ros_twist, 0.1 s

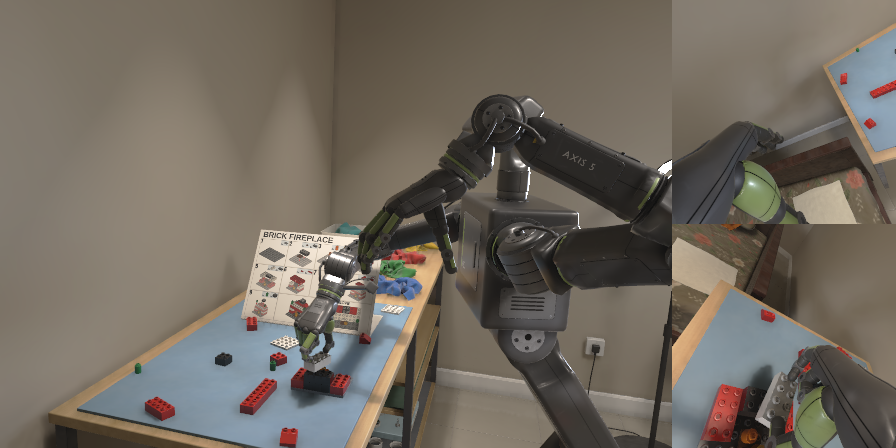R 425 -25 887, 1 -1 -100, 53 85 -1, 30, tips 16 16 108, 16 78 108, 6 44 64, -10 42 57, -22 42 52. L 276 403 1228, 0 0 -100, -100 0 0, 96, tips 15 12 123, 21 -106 124, 4 -106 125, -13 -107 122, -28 -104 102. Base. Camera 359 1125 1410, 3 -98 -18, -100 -3 3

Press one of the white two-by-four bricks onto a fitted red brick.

right_twist: {linear: {x: -0.118, y: -0.013, z: -0.001}, angular: {x: 0.03, y: 0.03, z: 0.61}}
right_gripper: {position: 0.015}
right_thumb: {thumb_x: 0.000, thumb_y: 0.000, thumb_z: 0.000}
right_index: {index_x: 0.000, index_y: 0.000, index_z: 0.000}
right_middle: {middle_x: 0.000, middle_y: 0.000, middle_z: 0.000}
right_ring: {ring_x: 0.000, ring_y: 0.000, ring_z: 0.000}
right_little: {little_x: 0.000, little_y: 0.000, little_z: 0.000}
left_twist: {linear: {x: 0.000, y: 0.000, z: 0.000}, angular: {x: 0.00, y: 0.00, z: 0.00}}
left_gripper: {position: 0.096}
left_thumb: {thumb_x: 0.000, thumb_y: 0.000, thumb_z: 0.000}
left_index: {index_x: 0.000, index_y: 0.000, index_z: 0.000}
left_middle: {middle_x: 0.000, middle_y: 0.000, middle_z: 0.000}
left_ring: {ring_x: 0.000, ring_y: 0.000, ring_z: 0.000}
left_little: {little_x: 0.000, little_y: 0.000, little_z: 0.000}
cmd_vel: {linear: {x: 0.000, y: 0.000}, angular: {z: 0.00}}
